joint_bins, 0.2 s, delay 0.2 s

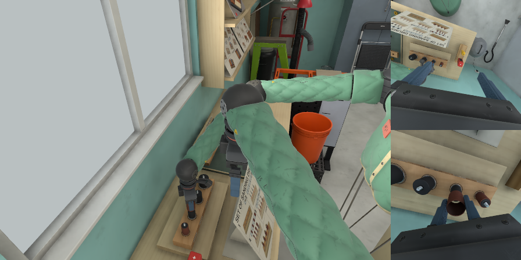R joints 81 10 -101 76 -96 75 -138, 834 132 159, 0 1 -100, -43 90 0, 37. L joints 105 64 -83 121 106 -104 60, 619 318 584, 0 0 -100, 0 100 0, 110. Torso joints 863. Base. Camera 581 770 1058, 25 -77 -59, -96 -26 -6

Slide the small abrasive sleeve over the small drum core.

128 128 128 127 128 128 118 72 128 128 128 128 128 128 128 255 128 128 128 128
